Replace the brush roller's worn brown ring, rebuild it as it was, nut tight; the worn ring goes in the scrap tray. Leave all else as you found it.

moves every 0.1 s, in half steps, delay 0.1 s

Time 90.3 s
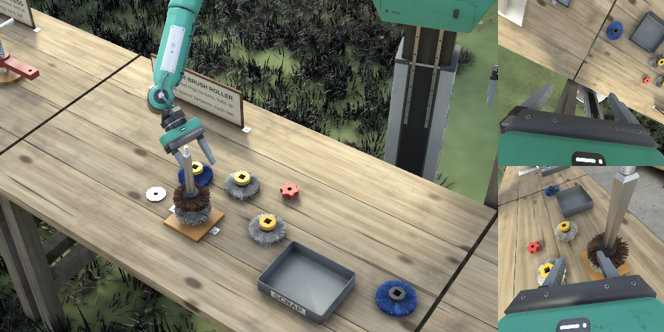C543 R457848620549562439422500437062e456759724 L633761569501600501406500533110e725718582

R462500461
R497514457500502500500
R522524453
R536528457
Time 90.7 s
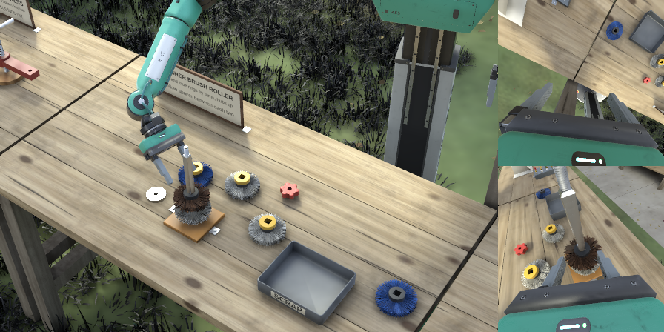C543 R445847611549561438421500438062e458765715 L633761569501600501406500533110e725718582

R532524463
R521514478
R510504493
hold
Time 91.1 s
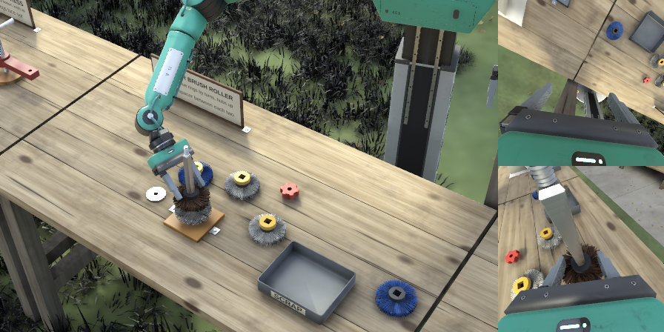C543 R450853603549561438421500438062e460771709 L634761569501600501406500533110e725718582

hold
R501498501501500501460
R503498500501500501460
R503496500500500500460
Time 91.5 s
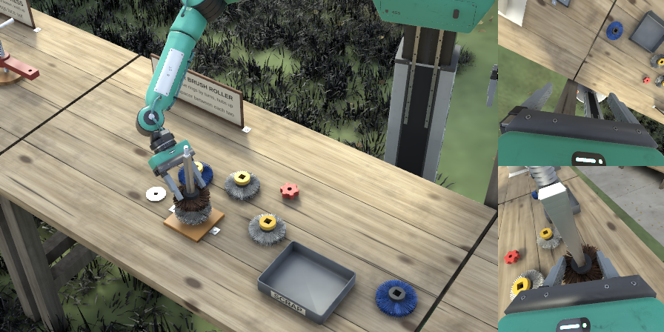C543 R450853603548562438421500438051e460770709 L634761569501600501406500533110e725718582

R501496501499500499490
R501496501499500501490
R501482501499500501490
R501462501
